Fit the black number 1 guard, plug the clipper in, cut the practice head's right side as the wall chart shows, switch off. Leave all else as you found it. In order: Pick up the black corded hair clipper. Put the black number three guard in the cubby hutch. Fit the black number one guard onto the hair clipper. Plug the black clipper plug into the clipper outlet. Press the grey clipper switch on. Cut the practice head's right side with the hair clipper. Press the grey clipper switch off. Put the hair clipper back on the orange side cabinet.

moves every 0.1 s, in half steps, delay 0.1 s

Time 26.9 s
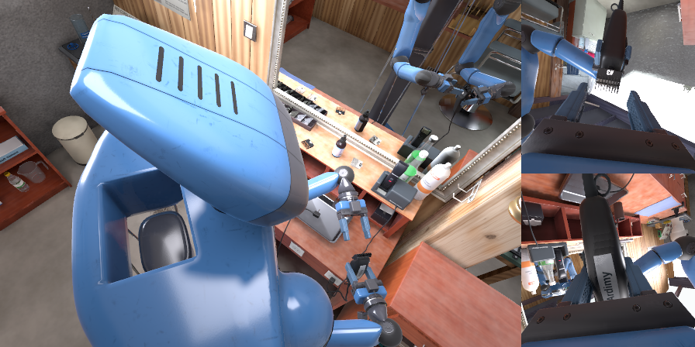C556 R601747320489533594401500489052e529748265 L599727334511524404599500512066e520742374

hold
hold
hold
hold
hold
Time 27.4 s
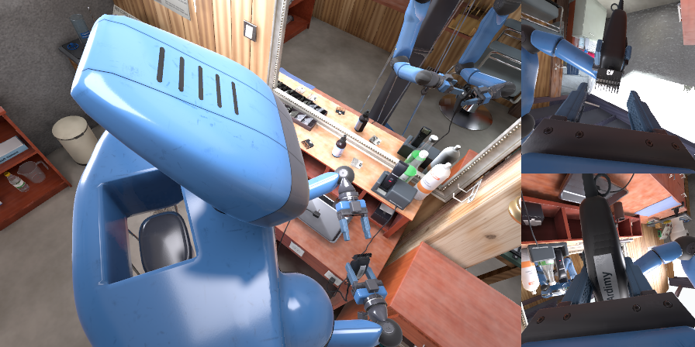C556 R601747320489533594401500489052e529748265 L599727334511524404599500512066e520742374

hold
hold
hold
hold
hold
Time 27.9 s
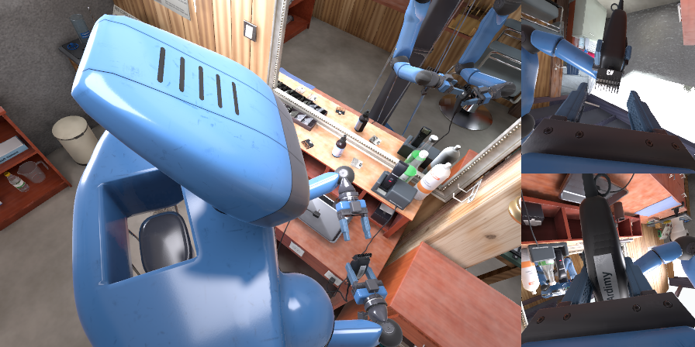C556 R601747319489533594401500489052e529748265 L599727334511524404599500512066e520742374

hold
hold
hold
hold
hold
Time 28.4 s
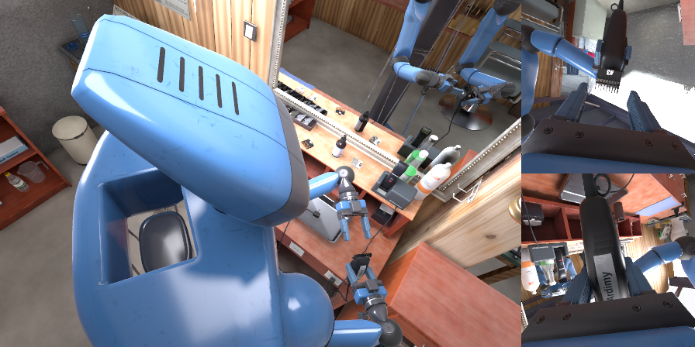C556 R601747319489533594401500489052e529748265 L599727334511524404599500512066e520742374

hold
hold
hold
L501506474
L506514448
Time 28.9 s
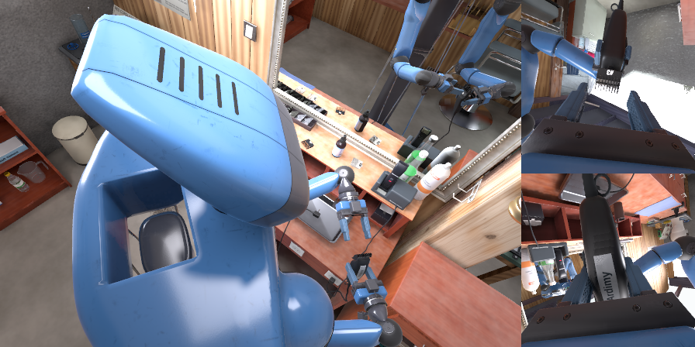C556 R601747320489533594401500489052e529748265 L599727334511524404599500512066e520742374

L507514444
L503510454500502498500
L502510464
L503506472
L500502484
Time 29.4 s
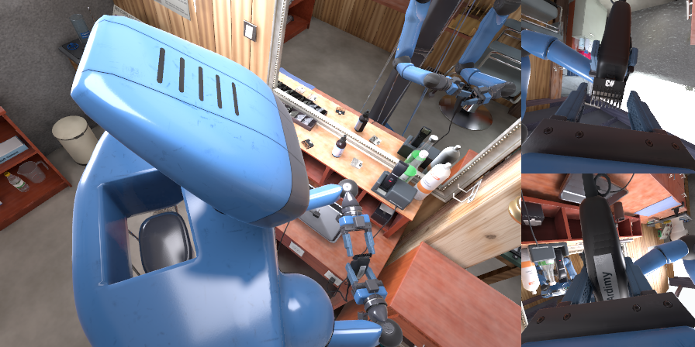C556 R601747319489533594401500489052e529748265 L601731321510524404599500511066e519743370

hold
hold
hold
L498500500500500500493
hold
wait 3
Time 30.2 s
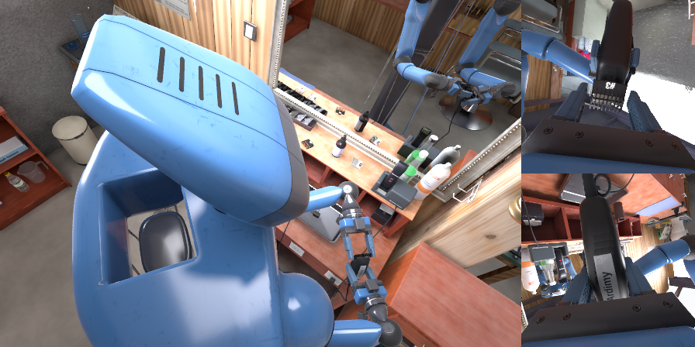C556 R601747319489533594401500489052e529748265 L601731320510524404599500511065e519743370

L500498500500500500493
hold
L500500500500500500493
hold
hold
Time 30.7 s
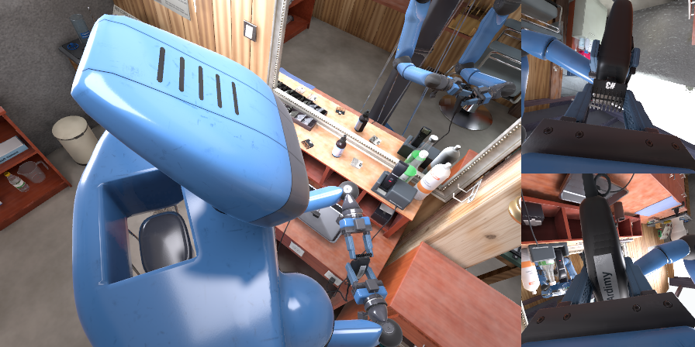C556 R601747319489533594401500489052e530748265 L601731320510524404599500511051e519743370

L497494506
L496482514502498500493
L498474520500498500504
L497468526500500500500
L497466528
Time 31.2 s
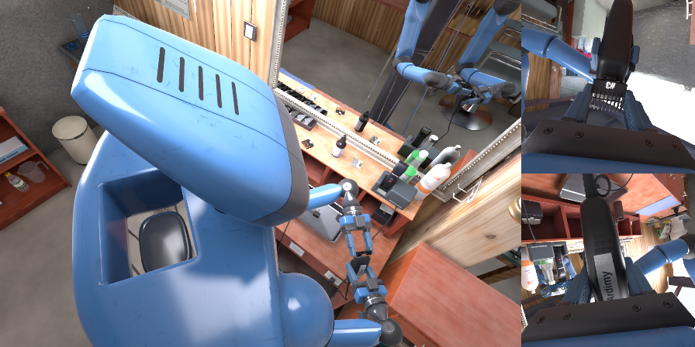C556 R600747320489533594401500489052e529748265 L600727323511525404599500511051e520742371

L495474522
L495476528
L495476540500500500504
L494488564501492506500
L493508592506478517500
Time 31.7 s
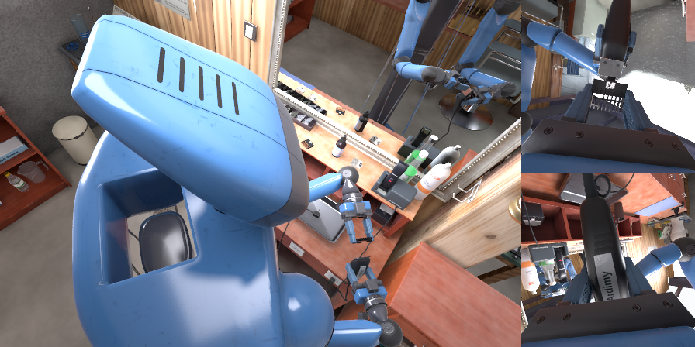C556 R601747319489533594401500489052e529748265 L599721334513526404599502514050e522742375

L491526612511468525504
L488536619510460531500
L488540619510456535500
L486540619508452535500
L485538621506450535500
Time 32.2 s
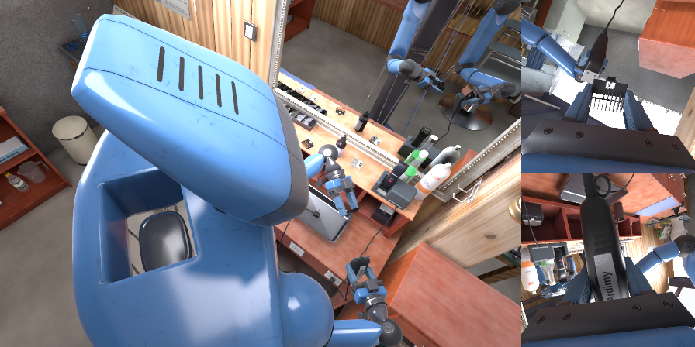C556 R601747320489533594401500489052e530748265 L597729363535539415586524546050e515744380

L485538623506448535500
L485538623504446535500
L483538625502444534500
L483538625500444534500
L481538625500444532500
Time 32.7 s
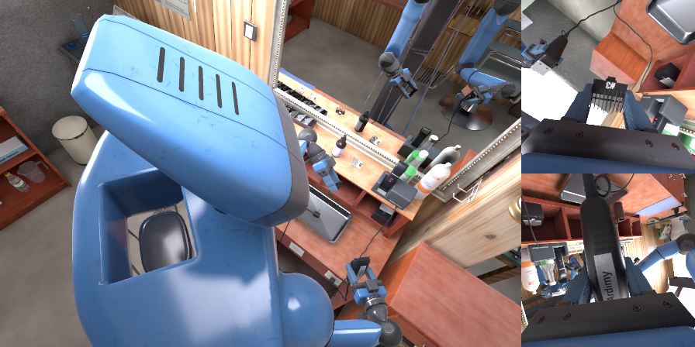C556 R601747319489533594401500489052e529748265 L592739396556556439542544579050e507745385

L479538626500444532500
L477538626498446534500
L473538624498446534500
L471538623498446536500
L469538623498446536500
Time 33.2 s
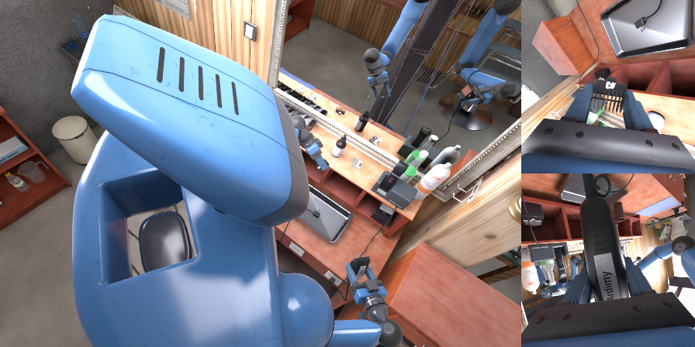C556 R601747319489533594401500489052e529748265 L586750430560574468484550585050e507743392

L465536625498446536500
L461536622497446538500
L457534622497446540500
L453532621499444542500
L450530619501442542500
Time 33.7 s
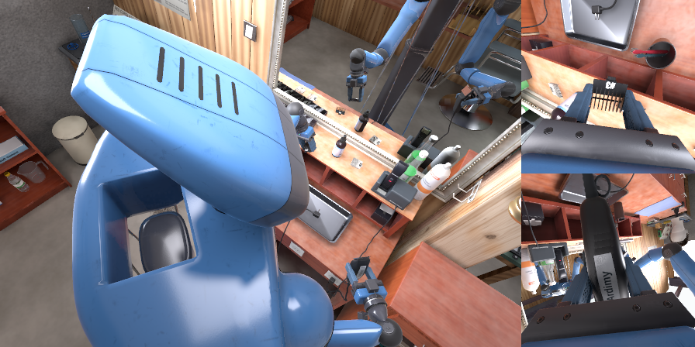C556 R601747319489533594401500489052e529748265 L575760464540591491430537560050e511737405

L447524608503446543500
L448514595503454539500
L457506573504462533500
L468502551503472525500
L480500530502484514500
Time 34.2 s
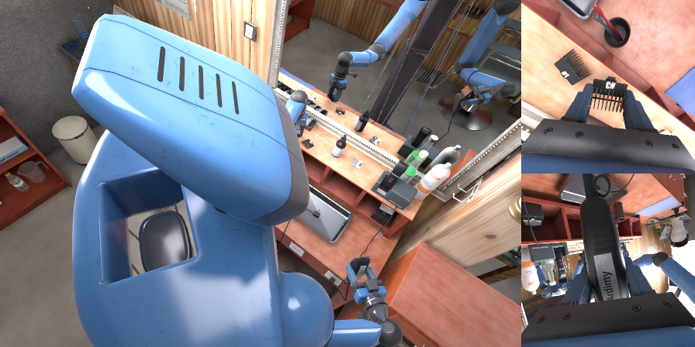C556 R601747320489533594401500489052e529748265 L562765490506600503402505521050e519724421

hold
L498500502
hold
hold
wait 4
L498522496496500503500
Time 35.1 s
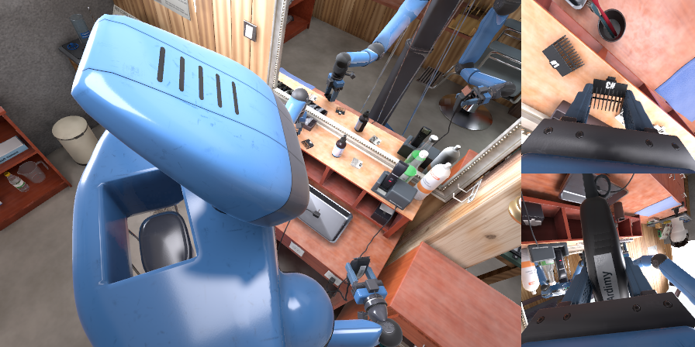C556 R601747320489533594401500489052e530748265 L561765492504600504402503519050e519723422

L499542494493500507500
L498540496495500505500
L500526500
L500514500
hold
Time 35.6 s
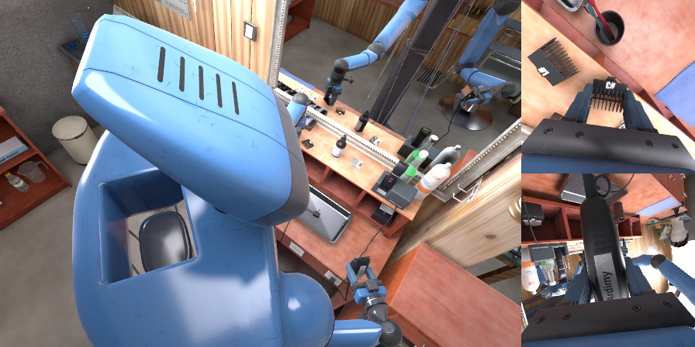C556 R601747320489533594401500489052e530748265 L561773491500600500402500519050e520722422

hold
hold
L498500500
L498502500
hold
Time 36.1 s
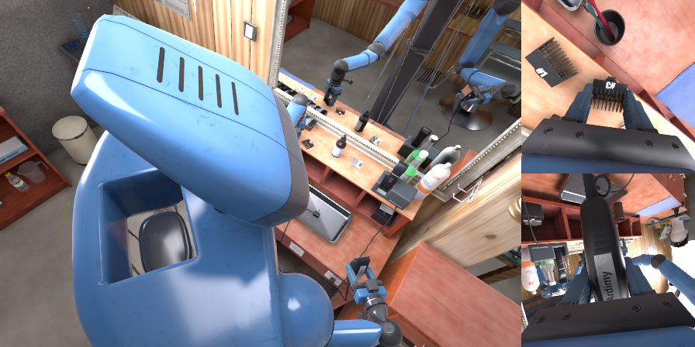C556 R601747320489533594401500489052e529748265 L561773491500600500402500519050e520722422

L500500500
hold
hold
L498500500
L498502500
hold
hold
L500502500500500500514
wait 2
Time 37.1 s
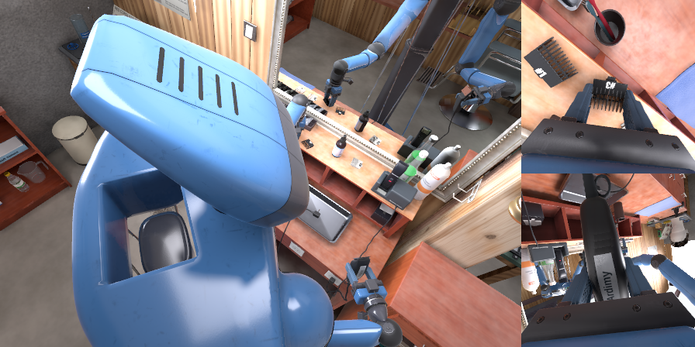C556 R600747319489533594401500489052e529748265 L561774491501600500402501519050e520722422

hold
hold
L498500500
L500484500502500498500
L502456500505502495500
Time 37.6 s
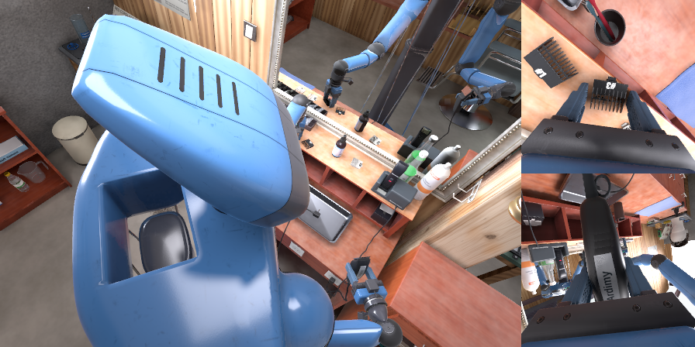C556 R601747320489533594401500489052e529749265 L561773491501600501402501519064e520722422

L510446497507510495500
L519460490506524497500
L526480485504534498500
L526494483502536500500
L526500483500536502500
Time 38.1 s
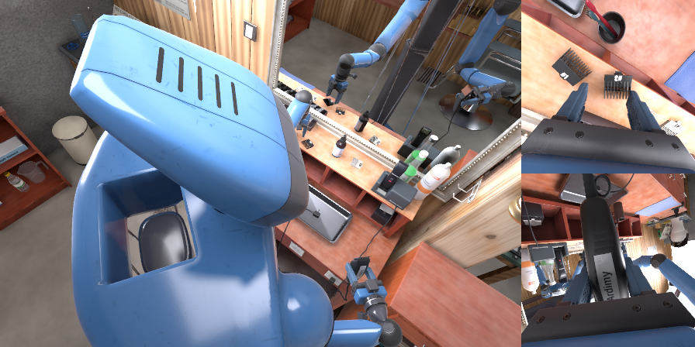C556 R601747319489533594401500489052e529748265 L566764488504600505409502541064e521723420

L526500483500536502500
L526498483502536502500
L524498483502534502500
L524500483502534500500
L526500485500536500500
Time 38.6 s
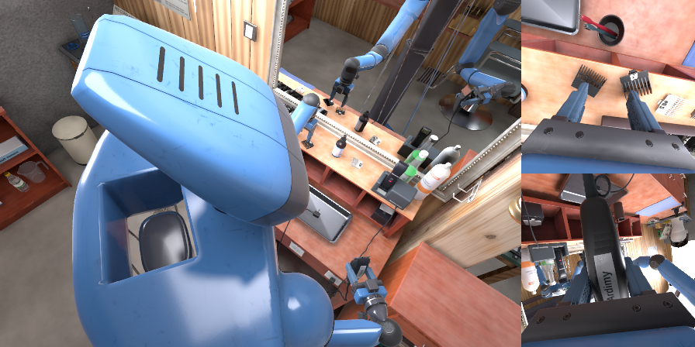C556 R601747320489533594401500489052e529748265 L573765484504600505427500569064e525723418

L526500483500536502500
L526500483502536502500
L520500486502530502500
L515498490500522500500
L509498493500514500500
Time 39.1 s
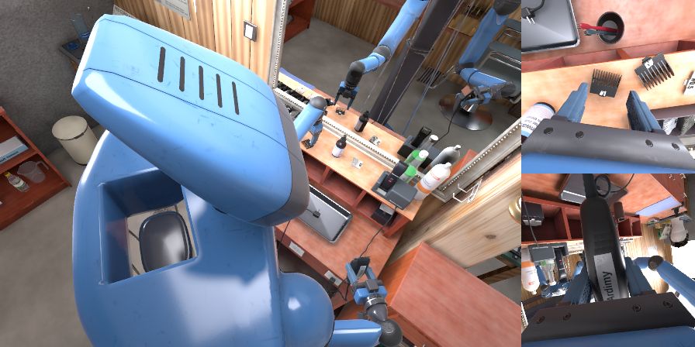C556 R601747320489533594401500489052e529748265 L580765480504600504451498587064e528722417

hold
hold
hold
hold
L498522498496500503500
L498542498493500507500
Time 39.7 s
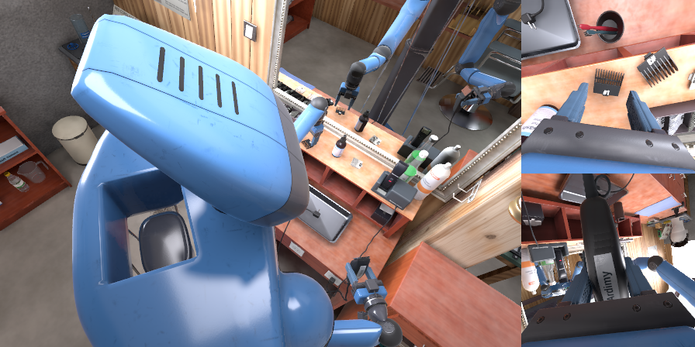C556 R601747319489533594401500489052e529748265 L580767479502600503453499588064e529721417

L498542498
L498530500498500502500
L498516500
hold
hold
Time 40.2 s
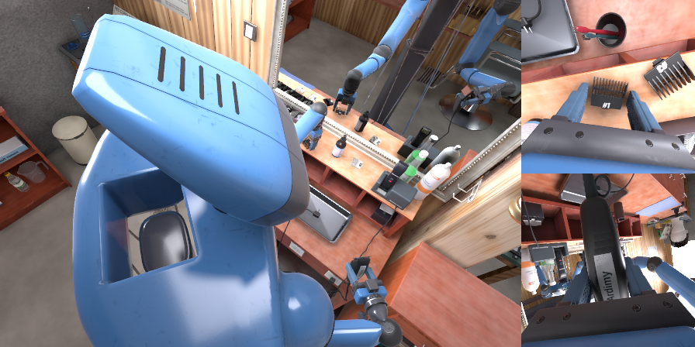C556 R601747320489533594401500489052e530748265 L580774479500600500453500588064e529720418

hold
hold
L500498500500500500493
hold
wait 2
L498500500500500498493
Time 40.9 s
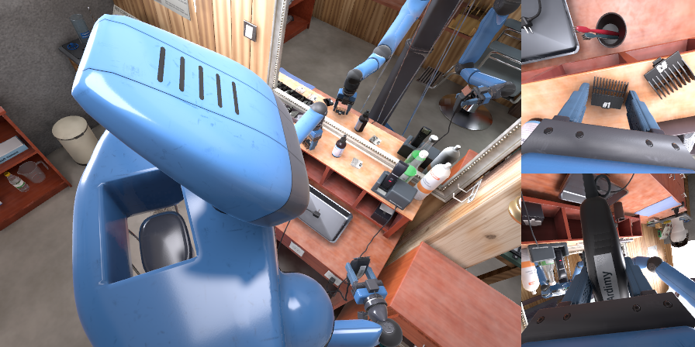C556 R601747320489533594401500489052e530748265 L580774479500600500453500588057e529720418

hold
L498500500500500500493
hold
hold
hold
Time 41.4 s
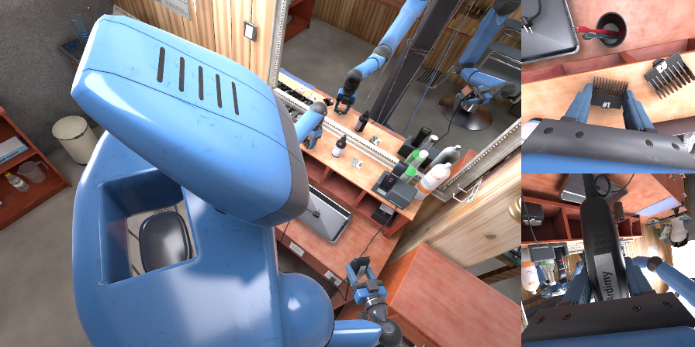C556 R601747319489533594401500489052e529748265 L580774479500600500453500588050e529721417

L502484496500498498500
L505456493498496496500
L516444470495490487500
L534454436491480473500
L544466405486474464500
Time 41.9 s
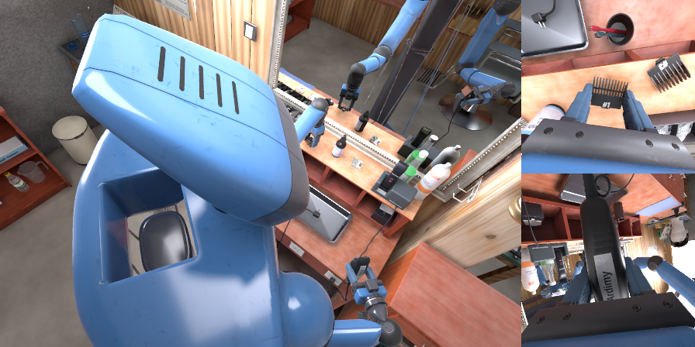C556 R601747320489533594401500489052e529748265 L583765475508600499448505585050e528722416

L544470388480472461500
L536474381474472465500
L529480379467476472500
L525484378460478479500
L521488376456480485500
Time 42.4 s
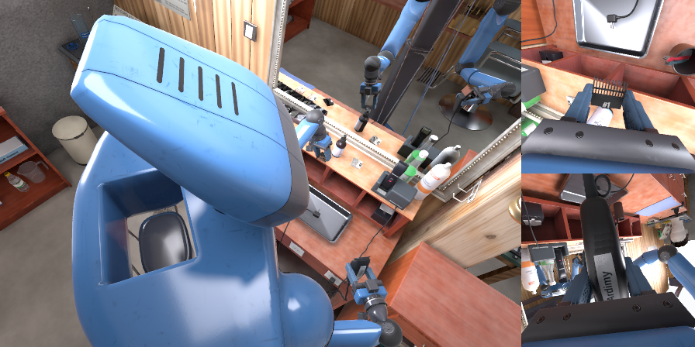C556 R601747319489533594401500489052e530748265 L594758441541589481435543562050e519737399

L517488373453480488500
L513486373450482494500
L513484373447486502500
L511480374447490508500
L509474376448492512500
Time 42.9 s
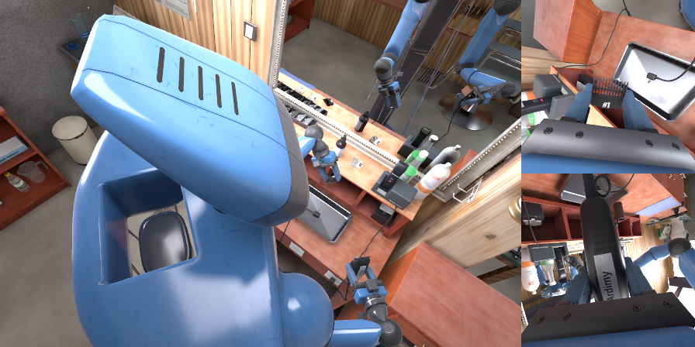C556 R601747319489533594401500489052e530748265 L598753407548573451428565526050e513742389

L507470376450494516500
L507466376451498520500
L505462378453500525500
L504460380454502529500
L502460379456504533500
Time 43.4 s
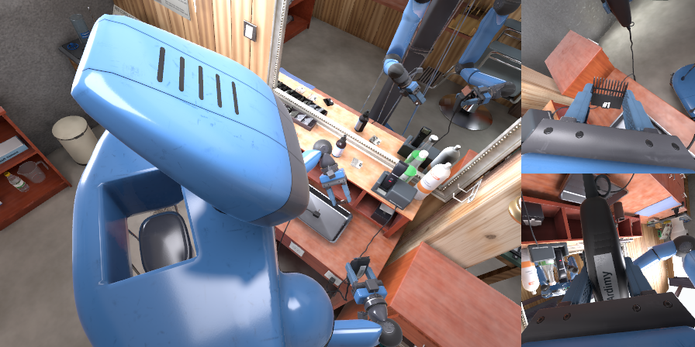C556 R601747320489533594401500489052e529748265 L600744374536554424415553497050e514743382

L502462381457504537500
L500464381459504541500
L497468387463506542500
L496472397469506543500
L496478417475504537500
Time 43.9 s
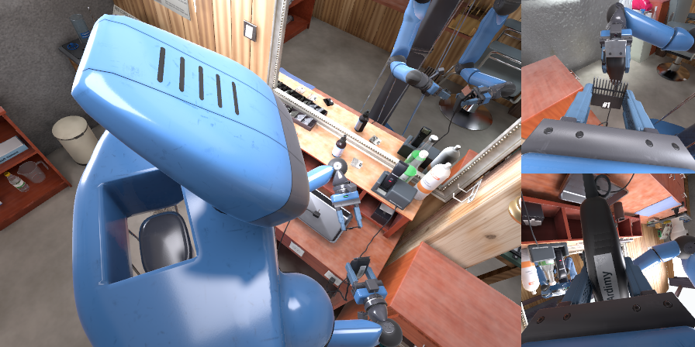C556 R601747320489533594401500489052e529748265 L600735343516534407402515489050e518743376

L497484441481502528500
L498490466488502517500
L498494486
hold
hold
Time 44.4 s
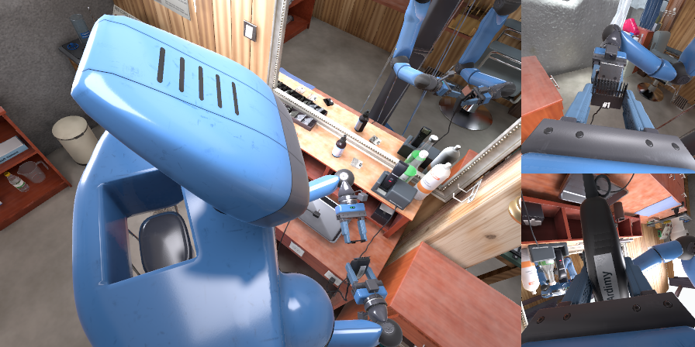C556 R601747320489533594401500489052e529748265 L599733334510527404401501490050e519743374

hold
L501492476502492498500
L502484452504486497500
L500484448502488496500
L499490456502492498500
L502498466
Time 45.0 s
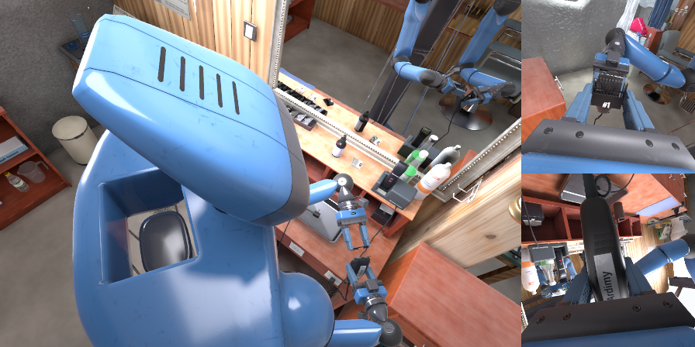C556 R601747319489533594401500489052e530748265 L600730325518529406402503482050e516744370

L503502476500498500500
L505502489
L506502499
L504500498500506500500
L502500496500512502500
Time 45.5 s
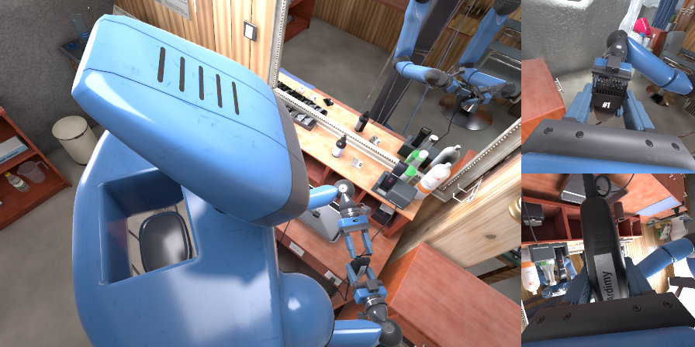C556 R601748320490533594401499489052e530748265 L601731321518529406402502482050e517744369

L500500496500512502500
L500500496500510502500
L501506492
L501512488
L500516486
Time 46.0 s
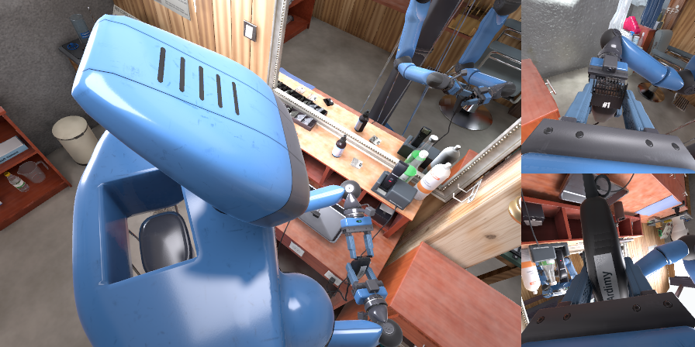C556 R601748319490532594401499489052e529748265 L601731320510528405400501490050e521742369

L498520482
L498524480
L501528478
L500526480504500502500
L500520484
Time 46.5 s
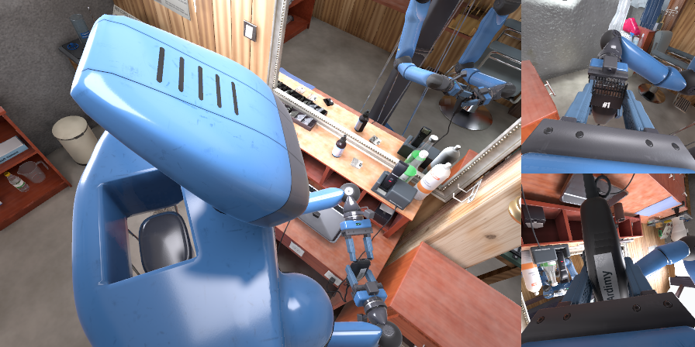C556 R601749318490533594401499489052e529749265 L601733318510527404400501490050e520743369

L498506496
L497494508
L496488514
L496488516
L499492512
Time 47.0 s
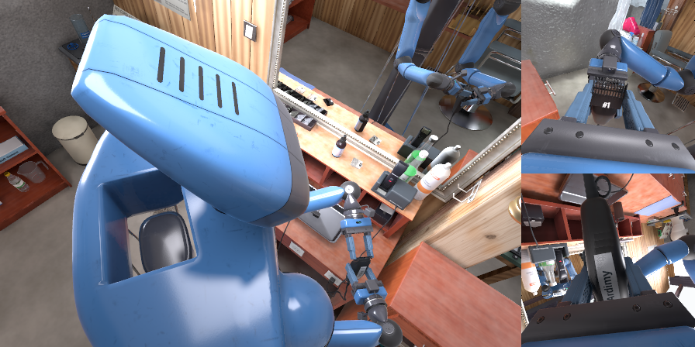C556 R601747320489532594401499489052e530748265 L601731320510528405400501490050e520742370

hold
hold
L499496506502500502516
hold
hold
hold
